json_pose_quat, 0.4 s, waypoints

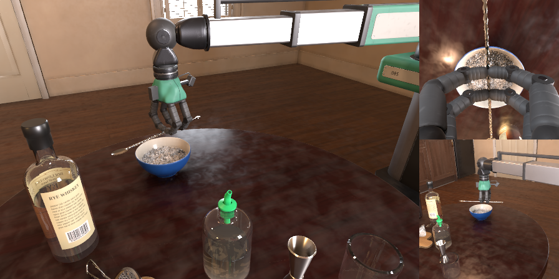R 865 -155 111, 0 0 -100, -40 92 0, 0, tips 18 -8 130, 18 7 130, -18 7 130, -18 -7 130. Camera 1035 507 444, -34 -81 -47, -92 40 -2
{"arm": {"position": [0.865, -0.155, 0.111], "rotation": [0.000, 0.203, -0.979, -0.002], "gripper": 0.000, "thumb": [0.018, -0.008, 0.130], "index": [0.018, 0.007, 0.130], "middle": [-0.018, 0.007, 0.130], "ring": [-0.018, -0.007, 0.130]}}

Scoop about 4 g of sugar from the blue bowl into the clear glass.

{"arm": {"position": [0.839, -0.208, 0.111], "rotation": [0.008, 0.291, -0.957, 0.002], "thumb": [0.018, -0.007, 0.129], "index": [0.018, 0.002, 0.128], "middle": [-0.018, 0.003, 0.128], "ring": [-0.018, -0.003, 0.128]}}
